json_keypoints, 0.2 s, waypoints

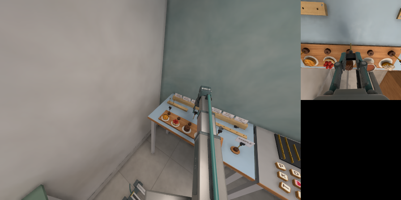R 736 -146 143, -4 2 -100, -44 -90 0, 25. Base. Camera 40 181 795, 78 10 -62, 13 -99 0
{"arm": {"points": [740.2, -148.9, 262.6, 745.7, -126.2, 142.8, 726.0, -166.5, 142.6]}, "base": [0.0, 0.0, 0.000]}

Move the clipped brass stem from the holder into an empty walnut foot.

{"arm": {"points": [676.0, -190.9, 264.5, 674.5, -178.4, 144.7, 664.6, -196.1, 144.7]}, "base": [-0.1, -0.1, 0.000]}
